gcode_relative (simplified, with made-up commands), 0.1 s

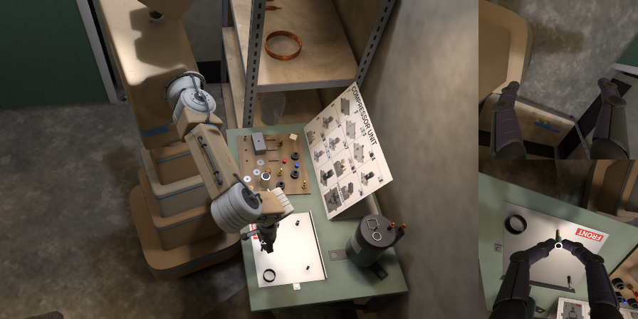R 156 -520 874, 0 0 -100, -1 100 0, 7, tips 0 -11 146, 0 12 146. L -73 401 619, -13 10 -99, -33 93 14, 126, tips 0 75 146, 0 -74 147. Base. Camera -159 -961 2181, 23 49 -84, 93 -37 4

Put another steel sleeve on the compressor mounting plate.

T1 G91 G1 X0.4 Y-0.7 Z0.6 A0.0 B0.0 C0.0 S0.0
